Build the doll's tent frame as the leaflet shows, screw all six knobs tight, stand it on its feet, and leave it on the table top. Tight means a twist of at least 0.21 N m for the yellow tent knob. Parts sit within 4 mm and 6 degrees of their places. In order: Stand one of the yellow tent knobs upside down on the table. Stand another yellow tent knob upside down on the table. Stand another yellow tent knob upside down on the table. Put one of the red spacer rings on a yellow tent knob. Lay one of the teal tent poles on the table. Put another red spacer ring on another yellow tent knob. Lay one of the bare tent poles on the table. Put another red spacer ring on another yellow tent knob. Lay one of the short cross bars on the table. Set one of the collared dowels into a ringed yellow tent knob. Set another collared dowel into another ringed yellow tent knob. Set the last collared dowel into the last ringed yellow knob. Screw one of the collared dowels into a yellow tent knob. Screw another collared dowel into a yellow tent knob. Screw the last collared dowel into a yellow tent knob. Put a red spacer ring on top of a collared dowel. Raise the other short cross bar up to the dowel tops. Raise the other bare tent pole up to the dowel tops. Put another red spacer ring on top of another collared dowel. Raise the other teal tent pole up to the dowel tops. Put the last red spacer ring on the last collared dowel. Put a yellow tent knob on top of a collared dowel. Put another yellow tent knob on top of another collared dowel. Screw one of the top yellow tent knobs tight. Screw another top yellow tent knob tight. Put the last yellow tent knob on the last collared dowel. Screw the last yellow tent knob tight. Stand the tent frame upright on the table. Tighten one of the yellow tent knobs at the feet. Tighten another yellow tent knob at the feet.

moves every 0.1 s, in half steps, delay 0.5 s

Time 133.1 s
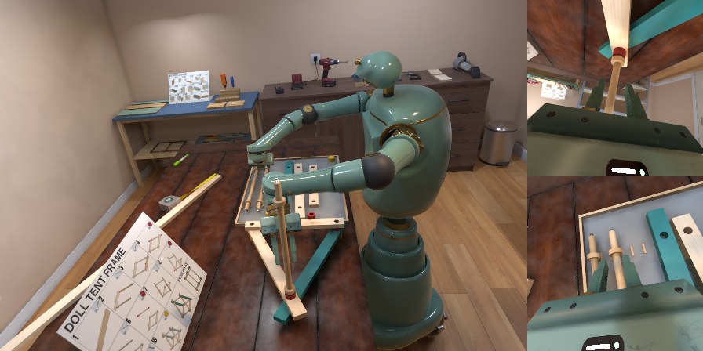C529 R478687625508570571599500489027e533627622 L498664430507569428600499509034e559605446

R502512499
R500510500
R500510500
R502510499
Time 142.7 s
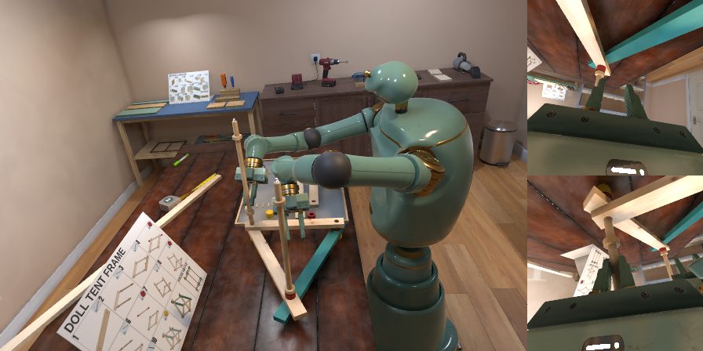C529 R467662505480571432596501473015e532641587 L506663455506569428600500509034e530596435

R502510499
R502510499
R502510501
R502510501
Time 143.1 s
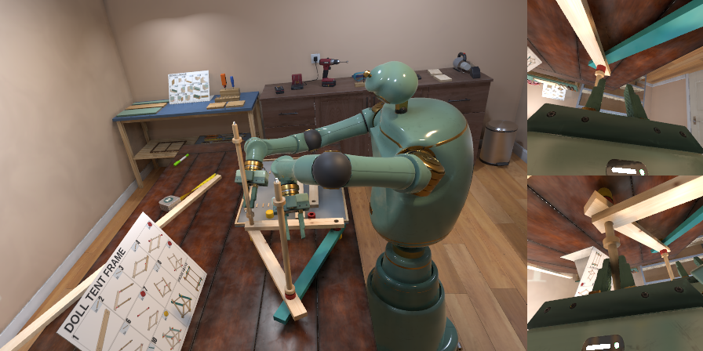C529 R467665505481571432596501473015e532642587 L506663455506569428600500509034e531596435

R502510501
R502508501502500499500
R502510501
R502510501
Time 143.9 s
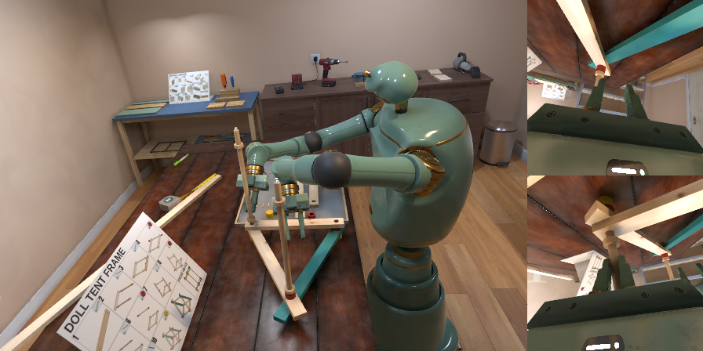C529 R467669505480571432596501473015e533645588 L506663455506569428600500509034e530596435

R502498499
hold
hold
hold
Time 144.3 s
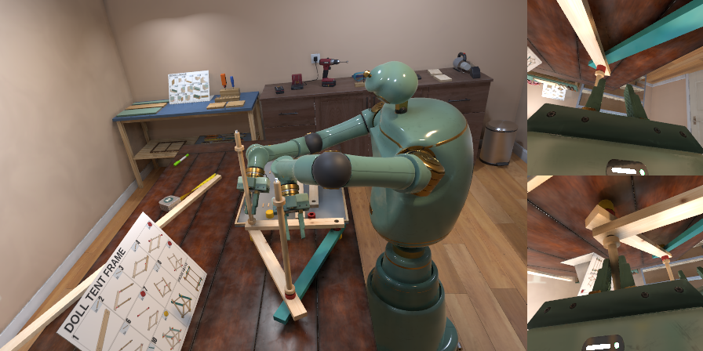C529 R467672505481571432596501473015e533646588 L506663455506569428600500509034e530596435

hold
hold
R501498502500500500520
hold
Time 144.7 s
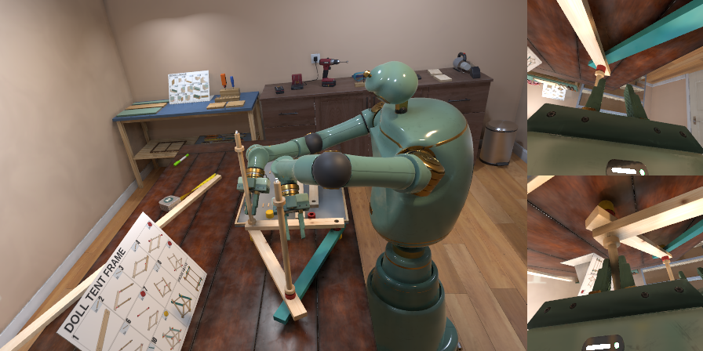C529 R467672505481571433596501473015e533646588 L506663455506569428600500509034e530596435

hold
R502500499
R505490509
R511468530
R514458565506500500493
R514474600522498498500
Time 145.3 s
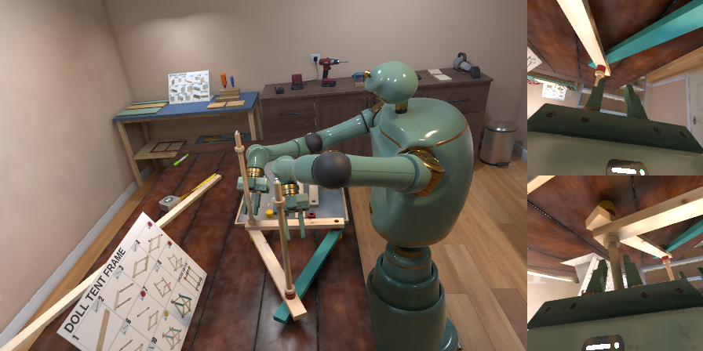C529 R467672506480571433596501473035e533646588 L506663455506569428600500509034e530596435

R511496626538498495500
R509514637546498493500
R508522639550498492500
R507524643552496492500
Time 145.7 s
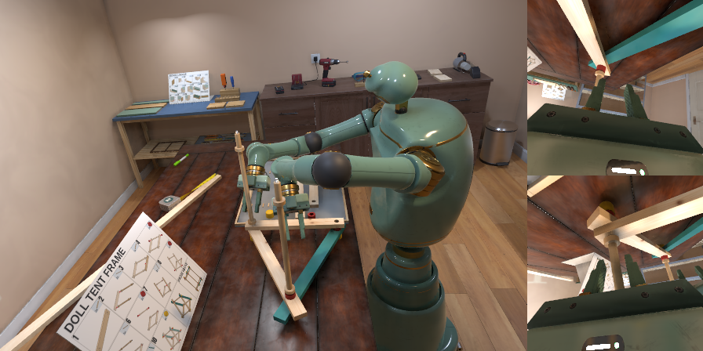C529 R468669508480571433596501473035e533646591 L506664455506569428600500509034e530596435

R507522643554496491500
R505522644554496491500
R505520644554496491500
R507518643553498489500
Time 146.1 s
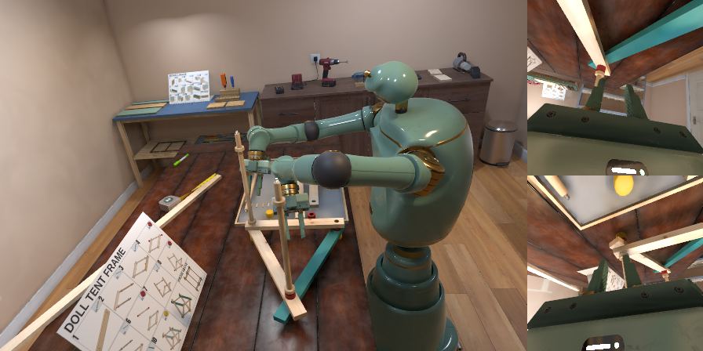C529 R470667533482585451596505474028e533637606 L506663455506569428600500509034e531596435

R507516643551498490500
R507516643551496488500
R507516643553496487500
R507514642553498487500
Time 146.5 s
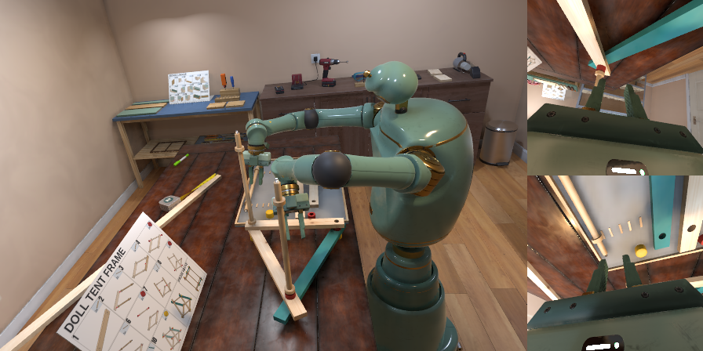C529 R471672563488598485597509479028e535627615 L506663455506569428600500509034e531596435

R507512643553498487500
R507510642552498485500
R506510631548498486500
R505506607539498489500
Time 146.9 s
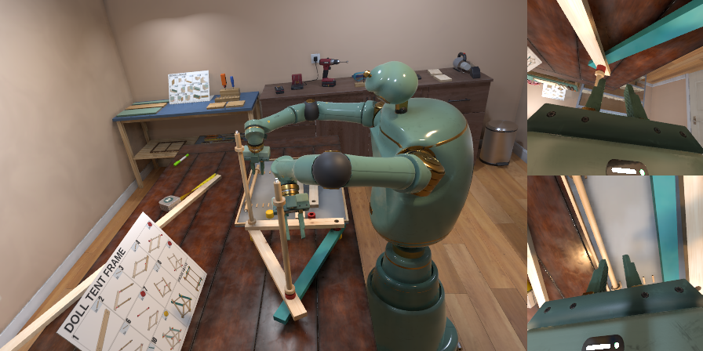C529 R472676593495598521598508484028e537620619 L506663455506569428600500509034e530596435

R505502576529498492500
R502500537
hold
hold
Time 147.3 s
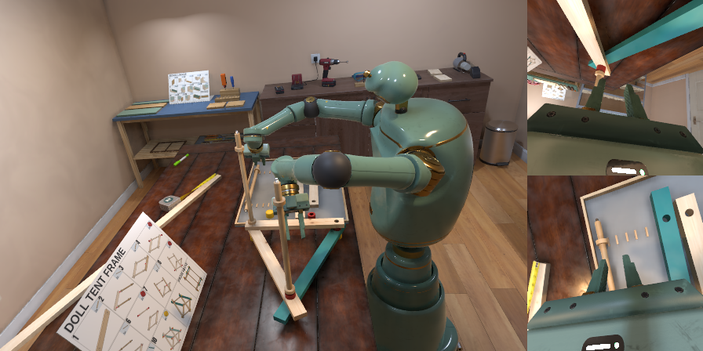C529 R474679623504584555599503488028e537618620 L506663455506569428600500509034e530596435

hold
R502498499 B501503500
B505511500
B510521500
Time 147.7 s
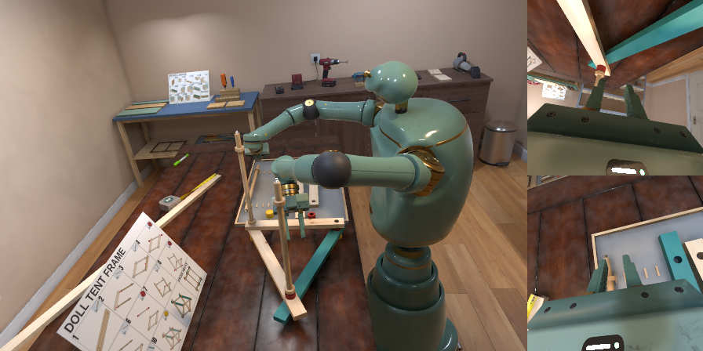C529 R474680639508571570599500490028e537620620 L506663455506569428600500509034e531596435

R496498493502500499500 B514528500
B514529500
B511523500
B506513500
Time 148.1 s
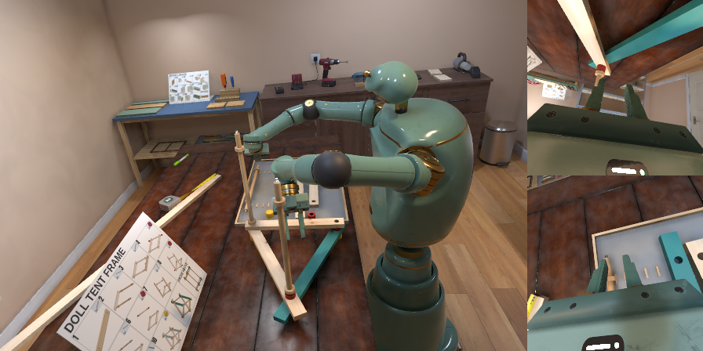C529 R474680639507571570599500490028e537620619 L505663455506569428600500509034e530596435

R506500507
hold
hold
hold
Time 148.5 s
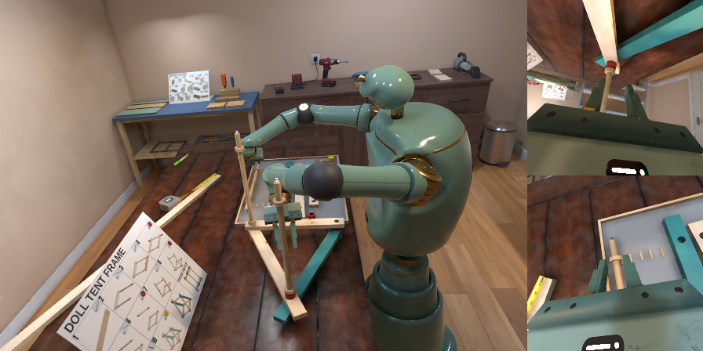C529 R467680627508570571599500490028e530620609 L498664443506569428600500509034e524596425

hold
hold
hold
hold
